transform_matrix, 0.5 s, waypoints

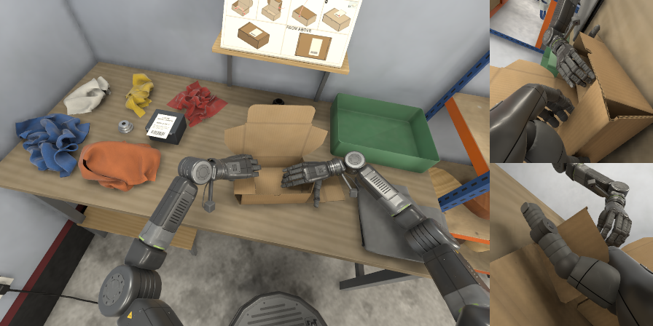R 580 -81 -10, 20 52 -83, -20 85 49, 30, tips 114 57 43, 22 106 124, 6 98 125, -13 87 121, -32 102 104. L 596 114 71, 42 -25 -87, 8 97 -24, 58, tips 14 -9 124, 22 -83 125, 4 -81 125, -13 -78 122, -27 -80 110. Base. Camera 211 214 734, 54 -14 -83, -16 -99 6
right matrix: -0.960 -0.197 0.197 0.580 -0.066 0.849 0.525 -0.081 -0.271 0.491 -0.828 -0.010; gripper: 0.030; thumb: 0.114 0.057 0.043; index: 0.022 0.106 0.124; middle: 0.006 0.098 0.125; ring: -0.013 0.087 0.121; little: -0.032 0.102 0.104
left matrix: -0.903 0.075 0.423 0.596 -0.035 0.969 -0.246 0.114 -0.429 -0.237 -0.872 0.071; gripper: 0.058; thumb: 0.014 -0.009 0.124; index: 0.022 -0.083 0.125; middle: 0.004 -0.081 0.125; ring: -0.013 -0.078 0.122; little: -0.027 -0.080 0.110
base: 0.000 0.000 0.000

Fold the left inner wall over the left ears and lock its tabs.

right matrix: -0.963 -0.194 0.186 0.577 -0.071 0.850 0.522 -0.080 -0.260 0.490 -0.832 -0.023; gripper: 0.025; thumb: 0.114 0.060 0.040; index: 0.022 0.108 0.123; middle: 0.007 0.092 0.126; little: -0.032 0.103 0.103
left matrix: -0.895 0.084 0.438 0.595 0.058 0.996 -0.071 0.108 -0.442 -0.038 -0.896 0.063; gripper: 0.043; thumb: 0.018 -0.044 0.117; index: 0.020 -0.069 0.124; middle: 0.004 -0.074 0.124; little: -0.027 -0.079 0.110
base: 0.001 0.000 -0.001
